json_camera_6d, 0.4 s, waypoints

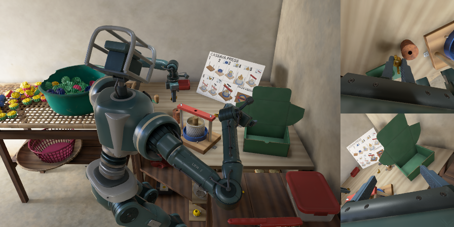R 321 5 1270, 49 -1 87, 73 55 -40, 110. L 22 -87 1728, 4 85 53, 16 52 -84, 18. Base. Camera 986, -4 -85 -53
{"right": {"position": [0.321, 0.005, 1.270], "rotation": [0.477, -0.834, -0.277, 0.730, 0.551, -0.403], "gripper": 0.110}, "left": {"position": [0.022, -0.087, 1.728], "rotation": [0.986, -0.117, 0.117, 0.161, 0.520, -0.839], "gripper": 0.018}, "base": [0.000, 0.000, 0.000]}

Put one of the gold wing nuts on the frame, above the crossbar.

{"right": {"position": [0.321, 0.005, 1.270], "rotation": [0.477, -0.834, -0.277, 0.730, 0.551, -0.403], "gripper": 0.110}, "left": {"position": [0.034, -0.097, 1.646], "rotation": [0.963, 0.113, -0.243, -0.266, 0.521, -0.811], "gripper": 0.000}, "base": [0.000, 0.000, 0.000]}
